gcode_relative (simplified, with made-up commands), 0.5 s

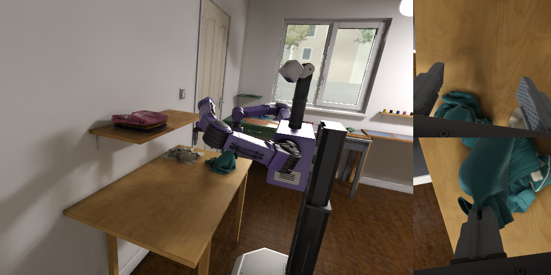R 406 -268 167, 0 13 -99, 100 0 0, 4. L 483 78 252, 0 0 -100, 100 0 0, 90. Base. Camera 73 1133 638, 34 -90 -29, -93 -37 7

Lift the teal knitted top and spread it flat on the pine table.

T1 G91 G1 X-11.0 Y22.8 Z70.7 A-6.1 B0.0 C-0.1 S2.9
